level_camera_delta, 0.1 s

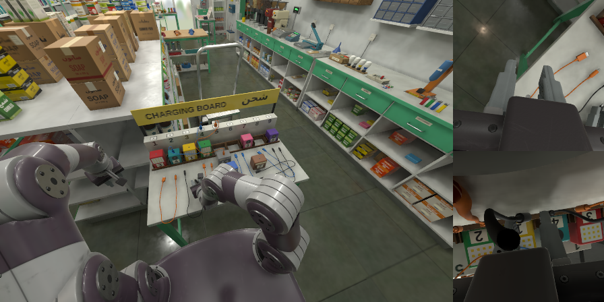R -173 756 445, -44 50 75, -86 0 -51, 28. L -456 542 326, -25 95 20, 64 1 77, 31. Base. Camera 775, 0 74 67, 100 0 0

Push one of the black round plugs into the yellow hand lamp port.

R500503501500500500500 L500500500 B500500500
